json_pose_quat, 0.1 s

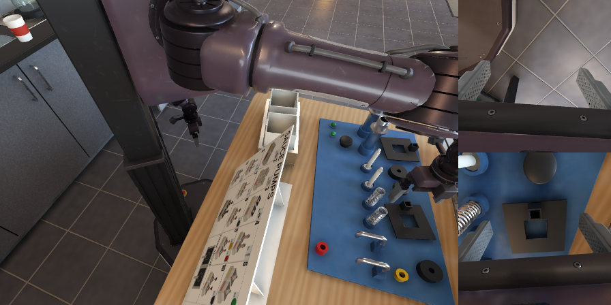R 584 -373 861, 0 0 -100, 95 -31 0, 110. L 60 330 544, 0 0 -100, 0 100 0, 110. Base. Camera 26 -548 1478, 15 61 -78, 96 -27 -3
{"right": {"position": [0.584, -0.373, 0.861], "rotation": [0.001, 0.808, 0.589, 0.000], "gripper": 0.110}, "left": {"position": [0.060, 0.330, 0.544], "rotation": [0.001, 0.000, -1.000, 0.000], "gripper": 0.110}, "base": [0.000, 0.000, 0.000]}

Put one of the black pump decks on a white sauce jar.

{"right": {"position": [0.584, -0.373, 0.845], "rotation": [0.000, 0.813, 0.582, 0.000], "gripper": 0.070}, "left": {"rotation": [0.000, 0.000, -1.000, 0.000]}}
